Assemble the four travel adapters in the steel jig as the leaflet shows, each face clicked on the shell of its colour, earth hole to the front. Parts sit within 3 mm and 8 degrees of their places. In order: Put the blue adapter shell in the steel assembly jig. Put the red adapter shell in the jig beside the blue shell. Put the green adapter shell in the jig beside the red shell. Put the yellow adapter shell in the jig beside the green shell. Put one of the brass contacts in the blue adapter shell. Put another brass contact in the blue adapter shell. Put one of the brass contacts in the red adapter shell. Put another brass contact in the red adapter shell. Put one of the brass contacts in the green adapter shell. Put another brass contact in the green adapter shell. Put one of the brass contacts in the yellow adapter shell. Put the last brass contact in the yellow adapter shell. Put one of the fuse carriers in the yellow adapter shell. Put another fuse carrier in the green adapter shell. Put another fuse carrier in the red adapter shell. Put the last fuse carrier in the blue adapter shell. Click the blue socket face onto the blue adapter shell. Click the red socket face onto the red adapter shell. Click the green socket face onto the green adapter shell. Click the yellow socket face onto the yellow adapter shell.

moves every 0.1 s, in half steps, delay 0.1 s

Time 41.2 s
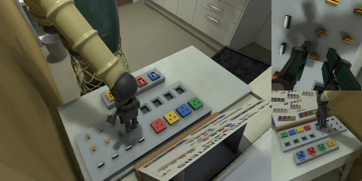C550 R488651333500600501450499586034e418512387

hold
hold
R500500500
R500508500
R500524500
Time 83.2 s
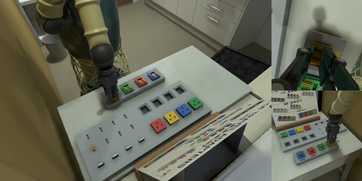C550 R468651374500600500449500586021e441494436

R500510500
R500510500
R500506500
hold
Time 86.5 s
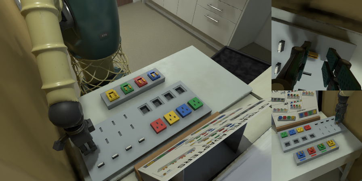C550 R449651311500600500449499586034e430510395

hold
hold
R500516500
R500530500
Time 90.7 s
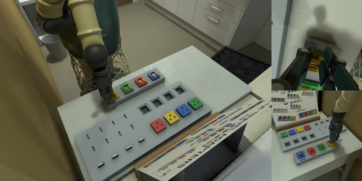C550 R462649371500600500450500586021e438493435

R500512500
R500510500
R500510500
R500510500
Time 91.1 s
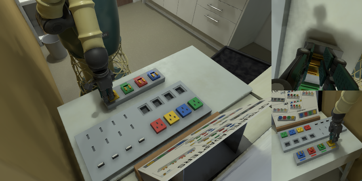C550 R463652370500600500450500586021e439494433

hold
hold
R500504500500498500515
R500504500499498502513
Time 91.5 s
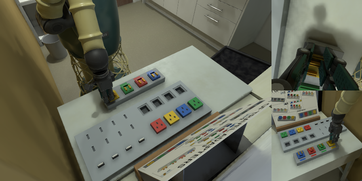C550 R462653370500600500450500586021e439495432

R500502500
hold
hold
hold
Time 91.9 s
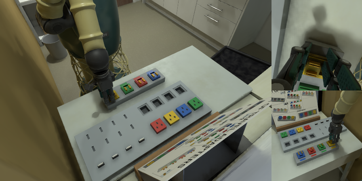C550 R463653370500600500449500586034e439495432

R500482500500500500503
R500464500
R500470503
hold
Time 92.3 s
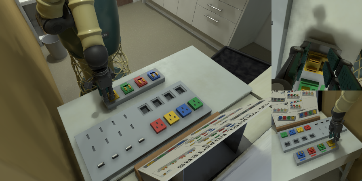C550 R462648370500600500449500586037e438493435

R501500498
hold
hold
hold
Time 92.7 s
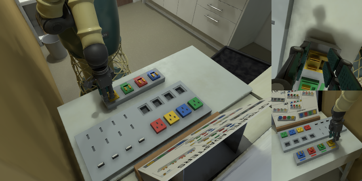C550 R463648370500600500449500586037e438493436

hold
hold
R502500497500496500500
R507500488501490498500
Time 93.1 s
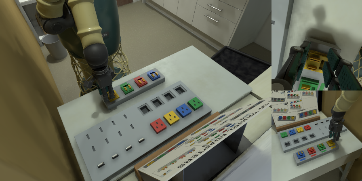C550 R463648370500600500449500586037e438493436

R511498476501482498500
R513498465501474498500e494506471
R516498457500468497500e493508465
R518498449501462496500e490512456
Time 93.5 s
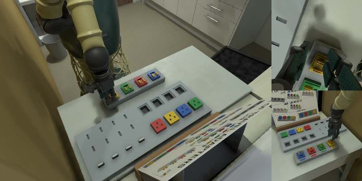C550 R465648364501600501436500577037e436494431

R517498440501458496500e488514449
R515498432500452497500e487518443
R515500426500448497500e485520439
R509500420500446497500e483524435
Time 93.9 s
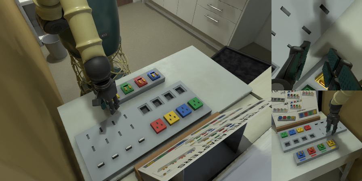C550 R468647351503600502414501551037e434497421

R504502414498446496500e482526437
R500504413497446498500e480528436
R495504412496446499500e480530436
R490506413497446500500e480532440
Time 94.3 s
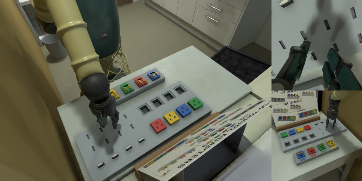C550 R469648332503600502401503513037e430503406

R486508415497450500500e482532444
R482508420497454500500e482530447
R479508427497458500500e482528454
R476508435496462502500e484528461
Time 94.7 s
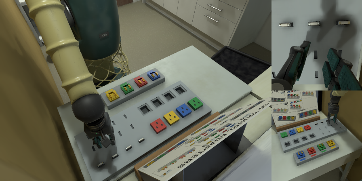C550 R465650314502600502403502476037e425510393

R477508443496466502500e488524466
R480506453497472500500e489518472
R485504464497480500500
R489504474499486502500
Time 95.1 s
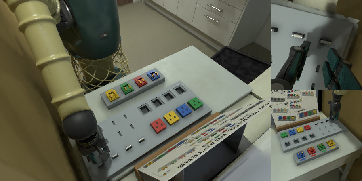C550 R460651302501600501411501454037e422515385

R495502486
R498500496
hold
hold
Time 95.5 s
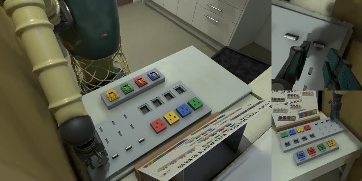C550 R459652300500600501414500450037e421517383

hold
R502516501
R502528501497500500500
R502526501
R502512501
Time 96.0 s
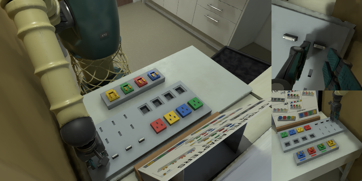C550 R459655300500600500414500450037e422518382

R500504503
hold
R500500500
R500498500500500500463
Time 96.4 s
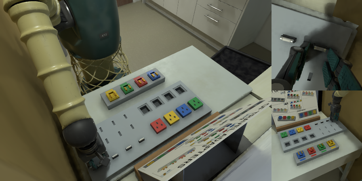C550 R459657300500600499414499450037e422519382

hold
hold
hold
hold
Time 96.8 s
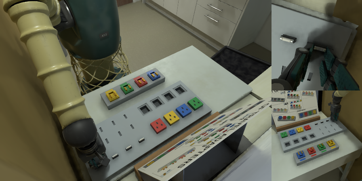C550 R459657300500600499414500450024e422519382

hold
R500484500
R500468503
R502452521
R503450547
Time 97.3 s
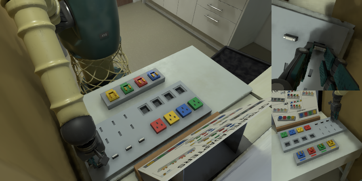C550 R459652300500600499414500450024e422517383

R504458575
R503474597
R503490607
R504498610
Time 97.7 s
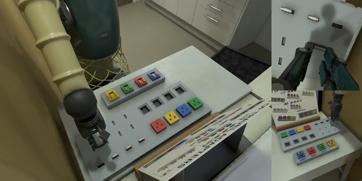C550 R460645318500600498414499450024e421507395

R504500610
R505498608
R505500608503498500500
R505500608
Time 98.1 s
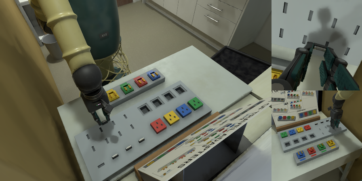C550 R461645341500600499414499450024e422498409

R503500607
R504500610
R504502610
R504504605
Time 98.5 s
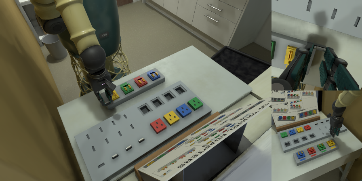C550 R462645365500600499414500449024e422492423

R503510590
R503516570
R503520537
R502520511
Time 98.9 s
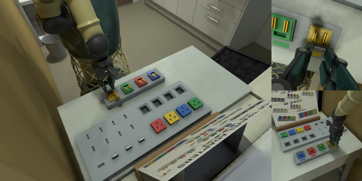C550 R463648383500600499414500449024e424488434

R500514500
hold
hold
hold
